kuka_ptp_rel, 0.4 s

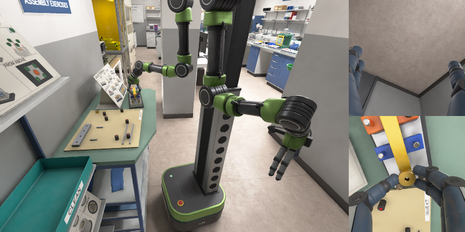R joints 42 -12 104 22 -58 145, 373 -441 101, -1 0 -100, -97 22 1, 21, tips 0 -20 145, 12 18 147, -12 18 146. L joints 100 0 110 -44 -108 -94, -60 576 209, -4 6 -100, -95 -33 2, 126, tips 0 75 145, 12 -74 147, -12 -74 147. Torso joints 834. Base. Camera 447 871 649, -26 -82 -51, -96 29 2

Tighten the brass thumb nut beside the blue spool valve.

R: PTP_REL {A1 3.75, A2 7.58, A3 -7.38, A4 11.80, A5 -29.80, A6 -42.31}
R: GRIP(23.1)
